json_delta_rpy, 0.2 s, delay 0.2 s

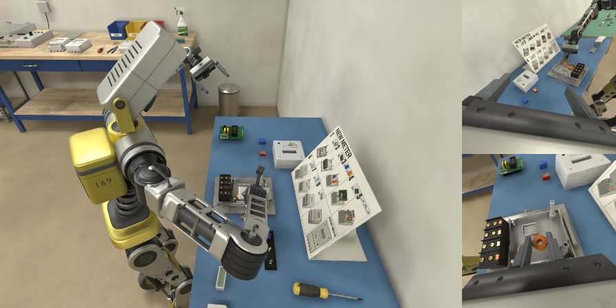R 411 -160 954, 39 66 -64, 86 -51 0, 29. L 483 270 1208, 24 -90 -36, -90 -8 -42, 110. Base. Camera -18 -762 1737, 38 67 -64, 87 -49 0

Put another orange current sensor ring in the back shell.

{"right": {"position": {"x": -0.4, "y": 0.8, "z": -6.2}, "rotation": {"roll": 0.0, "pitch": 0.0, "yaw": 0.5}, "grip": 0.00}}
